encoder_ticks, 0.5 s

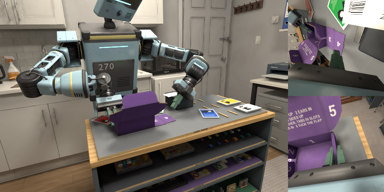R joints 83 34 -87 117 20 -83 84, 518 -112 45, 69 1 -72, 3 -100 1, 9. L joints 82 57 -77 100 108 -45 23, 509 180 66, 18 -72 -67, 13 69 -71, 0. Torso joints 457. Base. Camera 1167 -229 343, -89 35 -28, 38 92 -5
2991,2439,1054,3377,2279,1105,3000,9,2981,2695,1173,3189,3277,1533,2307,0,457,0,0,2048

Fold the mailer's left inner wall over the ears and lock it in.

2990,2438,1053,3376,2278,1107,3000,6,2974,2702,1171,3181,3273,1528,2293,0,456,0,0,2048
